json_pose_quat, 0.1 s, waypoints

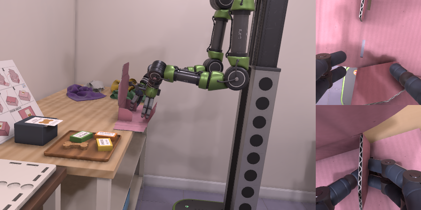R 521 -92 21, 39 0 -92, -18 -98 -8, 0, tips 0 -9 144, 12 6 145, -12 3 144. L 428 101 49, 19 -1 -98, 8 -100 2, 57, tips 0 37 145, 12 -37 146, -12 -37 147. Base. Camera 310 1495 414, 4 -97 -22, -99 -6 8
{"right": {"position": [0.521, -0.092, 0.021], "rotation": [0.022, -0.975, 0.097, -0.198], "gripper": 0.000, "thumb": [0.000, -0.009, 0.144], "index": [0.012, 0.006, 0.145], "middle": [-0.012, 0.003, 0.144]}, "left": {"position": [0.428, 0.101, 0.049], "rotation": [0.006, 0.995, 0.038, 0.096], "gripper": 0.057, "thumb": [0.000, 0.037, 0.145], "index": [0.012, -0.037, 0.146], "middle": [-0.012, -0.037, 0.147]}, "base": [0.000, 0.000, 0.000]}

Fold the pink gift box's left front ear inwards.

{"right": {"position": [0.519, -0.093, 0.006], "rotation": [0.020, -0.977, 0.095, -0.191], "thumb": [0.000, 0.015, 0.131], "index": [0.012, -0.012, 0.136], "middle": [-0.012, -0.012, 0.137]}, "left": {"position": [0.442, 0.103, 0.080], "rotation": [0.035, 0.992, 0.029, 0.119], "gripper": 0.045, "thumb": [0.000, 0.028, 0.143], "index": [0.012, -0.030, 0.145], "middle": [-0.012, -0.030, 0.146]}, "base": [0.000, -0.001, 0.001]}
